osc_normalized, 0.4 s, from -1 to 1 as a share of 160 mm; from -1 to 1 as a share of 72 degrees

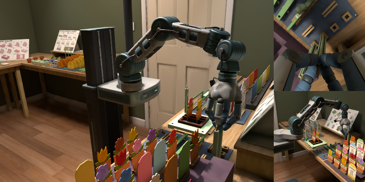R 651 -220 159, 1 -17 -99, 100 1 0, 7, tips 0 -13 156, 13 0 157, 0 13 157, -13 0 157. Base. Camera 868 -980 552, -58 75 -32, 80 60 -4

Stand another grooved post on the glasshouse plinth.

[-0.005, 0.002, 0.143, 0.000, 0.000, 0.000, 1.00, 0.000, 0.000, 0.000, 0.000, 0.000, 0.000, 0.000, 0.000, 0.000, 0.000, 0.000, 0.000, 0.000, 0.000, 0.000]
